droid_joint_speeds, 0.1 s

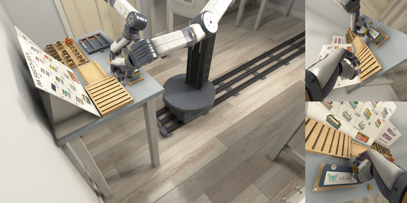R joints 89 11 -98 86 55 -96 112, 601 -16 870, 0 0 -100, 81 -59 0, 27, tips 15 26 124, 24 68 125, 7 68 125, -10 42 64, -21 39 57. L joints 79 15 -38 28 86 -91 -101, 731 169 938, 27 -17 -95, 23 97 -11, 13, tips 15 -33 125, 24 -60 125, 7 -61 126, -10 -40 66, -21 -39 60. Torso joints 622. Base. Camera 1077 716 1467, -46 -51 -72, -69 72 -6

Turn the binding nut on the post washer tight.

[0.00, 0.66, -0.02, 0.60, -0.24, 1.27, -1.62, 0.72, 0.000, 0.000, 0.000, 0.000, 0.000, 0.000, 0.000, 0.000, 0.000, 0.000, -0.011, 0.005, 0.000, 0.000, 0.000, -0.02, 0.02, 0.00, 0.07, 0.00, 0.00, 0.04, 0.86, 0.000, 0.000, 0.000, 0.000, 0.000, 0.000, 0.000, 0.000, 0.000, 0.000, 0.000, 0.000, 0.000, 0.000, 0.000, 0.000, 0.000, 0.000, 0.00]
